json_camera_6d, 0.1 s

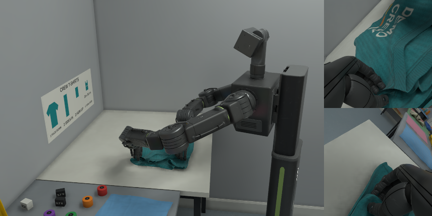R 110 241 1540, 4 91 41, -24 41 -88, 9, tips 13 28 104, 18 49 105, 3 50 105, -11 45 102, -23 46 92. L -114 244 1552, 4 91 41, -15 41 -90, 9, tips 12 -28 104, 18 -48 105, 3 -49 105, -10 -44 102, -23 -45 92. Base. Camera 775, -3 -94 -34
{"right": {"position": [0.110, 0.241, 1.540], "rotation": [0.971, 0.063, -0.231, -0.236, 0.409, -0.882], "gripper": 0.009, "thumb": [0.013, 0.028, 0.104], "index": [0.018, 0.049, 0.105], "middle": [0.003, 0.050, 0.105], "ring": [-0.011, 0.045, 0.102], "little": [-0.023, 0.046, 0.092]}, "left": {"position": [-0.114, 0.244, 1.552], "rotation": [0.988, 0.030, -0.153, -0.152, 0.412, -0.899], "gripper": 0.009, "thumb": [0.012, -0.028, 0.104], "index": [0.018, -0.048, 0.105], "middle": [0.003, -0.049, 0.105], "ring": [-0.010, -0.044, 0.102], "little": [-0.023, -0.045, 0.092]}, "base": [0.000, 0.000, 0.000]}

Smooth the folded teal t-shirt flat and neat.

{"right": {"position": [0.110, 0.242, 1.540], "rotation": [0.971, 0.062, -0.232, -0.236, 0.409, -0.881], "gripper": 0.007, "thumb": [0.013, 0.029, 0.104], "index": [0.018, 0.047, 0.106], "middle": [0.003, 0.048, 0.105], "ring": [-0.010, 0.044, 0.102], "little": [-0.023, 0.046, 0.092]}, "left": {"position": [-0.114, 0.245, 1.552], "rotation": [0.988, 0.030, -0.153, -0.151, 0.412, -0.899], "gripper": 0.008, "thumb": [0.012, -0.028, 0.104], "index": [0.018, -0.048, 0.105], "middle": [0.003, -0.049, 0.105], "ring": [-0.010, -0.044, 0.102], "little": [-0.023, -0.045, 0.092]}, "base": [0.000, 0.000, 0.000]}
